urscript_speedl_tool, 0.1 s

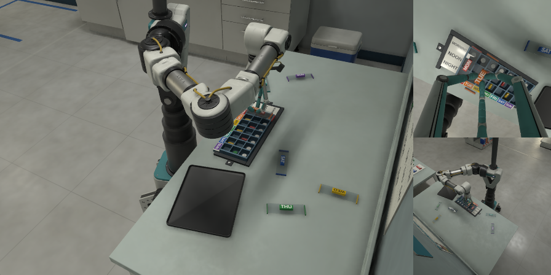R 128 808 1024, 0 100 -1, -48 -1 -88, 14, tips 0 -18 199, 11 6 198, -9 5 199. Base. Camera 1744, -5 68 74, 100 7 0

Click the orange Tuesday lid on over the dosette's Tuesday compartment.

speedl(in_tool([-0.003, 0.001, 0.031, 0.00, 0.00, 0.00]), a=5)
rq_move(255)
set_thumb([0.000, 0.000, 0.000])
set_index([0.000, 0.000, 0.000])
set_middle([0.000, 0.000, 0.000])
set_base([0.000, 0.000, 0.00])
